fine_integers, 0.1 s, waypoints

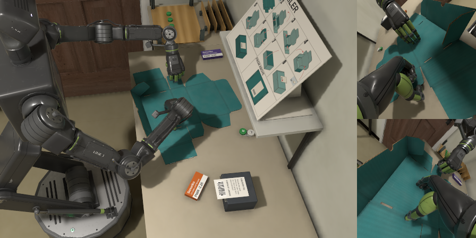R 494 -56 15, 1 1 -100, 4 100 1, 90, tips 16 -8 124, 21 99 125, 5 95 123, -12 100 122, -28 99 105. L 568 156 21, -1 6 -100, 4 100 6, 6, tips 17 -17 108, 19 -32 78, 6 -44 74, -10 -40 66, -21 -39 60. Base. Camera 204 -891 1184, 22 56 -80, 94 -33 2
49399,-5595,1502,589,31298,167,8963,1553,-759,12428,2133,9862,12504,515,9546,12348,-1242,9981,12167,-2816,9913,10455,56808,15559,2103,-580,-31253,-948,617,1656,-1672,10782,1949,-3193,7836,600,-4386,7418,-992,-4003,6628,-2128,-3914,5979,0,0,0

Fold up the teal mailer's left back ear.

49082,-5954,-440,643,31422,-375,8864,1507,-404,12477,2132,9858,12509,414,9887,12568,-1251,10061,12168,-2818,9917,10452,56829,13457,4354,-761,-31222,-909,426,1659,-1915,10588,1950,-3185,7836,602,-4387,7427,-998,-4009,6689,-2057,-3915,5950,-60,22,-3
